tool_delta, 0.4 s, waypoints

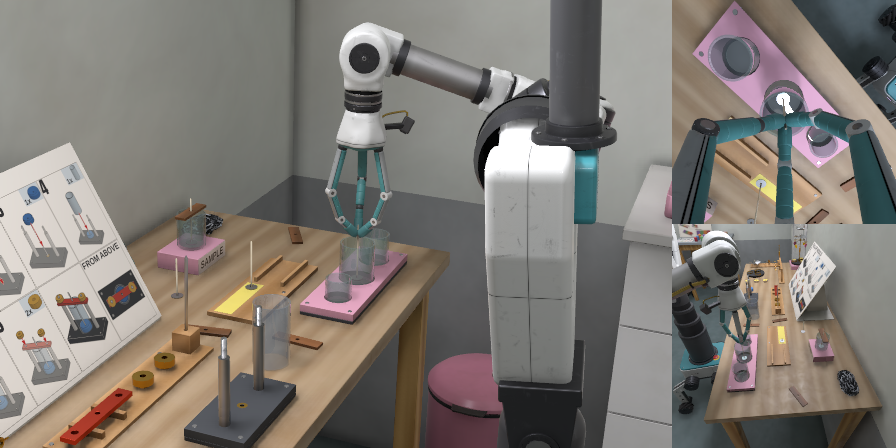R 54 649 1665, 0 100 -1, -10 -1 -100, 0, tips 0 -5 199, 6 4 200, -4 4 200. Base. Camera 755, 1 36 93, 100 -3 0

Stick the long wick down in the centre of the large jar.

R499498507495499500500t500503499i493496497m507497497 B500500500
